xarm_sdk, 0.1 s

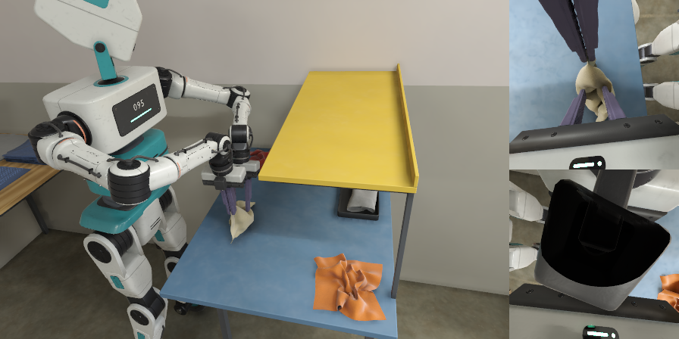R 409 7 121, 0 11 -99, 99 11 1, 3. L 402 85 73, 3 -27 -96, -99 -10 0, 40. Base. Camera 887 -815 841, -36 77 -52, 92 37 -9
right.set_servo_cartesian([409.1, 7.1, 120.7, 179.5, -6.2, 96.1])
right.set_gripper_position(17)
left.set_servo_cartesian([401.5, 85.3, 73.3, 180.0, -15.9, -84.1])
left.set_gripper_position(268)
base.move(0.0, 0.0, 0.0)

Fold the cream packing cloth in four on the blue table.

right.set_servo_cartesian([410.2, 4.1, 120.7, 179.5, -6.2, 96.1])
right.set_gripper_position(0)
left.set_servo_cartesian([401.5, 86.3, 78.3, 180.1, -15.9, -84.1])
left.set_gripper_position(266)
base.move(0.1, -0.1, 0.0)
